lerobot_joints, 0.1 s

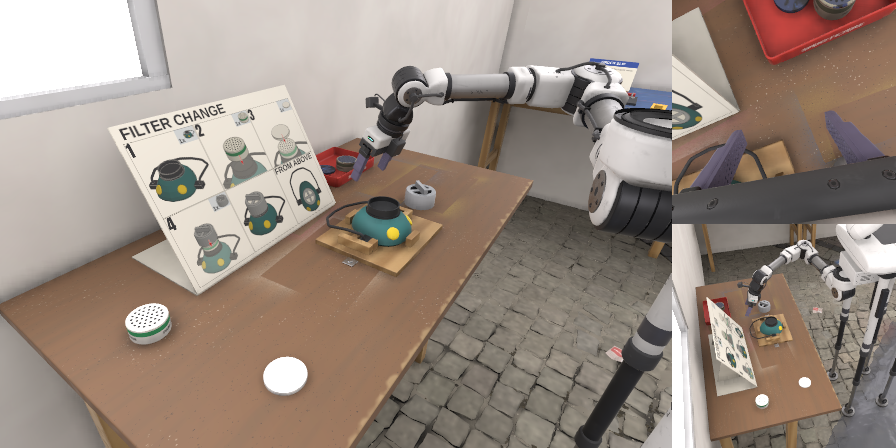R joints 75 101 -87 114 -96 73 51, 749 -143 904, 38 -5 -92, -16 -99 -1, 90. Torso joints 562. Base. Camera 302 644 1280, 49 -71 -51, -82 -58 2
{"j1.pos": 75.4, "j2.pos": 100.9, "j3.pos": -86.6, "j4.pos": 114.4, "j5.pos": -95.7, "j6.pos": 73.3, "j7.pos": 51.0, "grip.pos": 81, "t1.pos": 561.7, "forward.pos": 0.0, "left.pos": 0.0, "turn_left.pos": 0.0}

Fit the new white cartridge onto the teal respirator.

{"j1.pos": 78.2, "j2.pos": 101.2, "j3.pos": -84.8, "j4.pos": 124.1, "j5.pos": -94.8, "j6.pos": 73.5, "j7.pos": 53.7, "grip.pos": 81, "t1.pos": 561.7, "forward.pos": -0.2, "left.pos": 0.2, "turn_left.pos": 0.0}
